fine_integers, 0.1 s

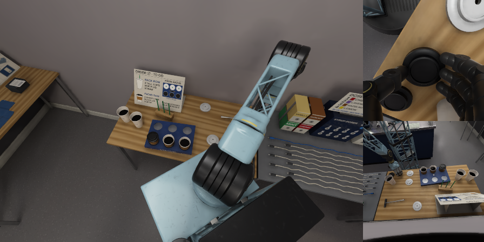R 183 -329 49, 4 -1 -100, 98 -17 4, 54, tips 0 -39 175, 30 36 178, 0 39 178, -30 36 178. Base. Camera 0 169 1176, 47 -26 -84, -49 -87 0
18324,-32853,4866,23780,20053,365,5441,0,-3880,17540,3034,3600,17791,0,3891,17804,-3034,3604,17792,0,0,0

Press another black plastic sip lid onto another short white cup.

18309,-32809,5983,23788,20053,371,3957,0,-3745,17500,3034,3619,17788,0,3547,17774,-3034,3622,17789,27,0,-5
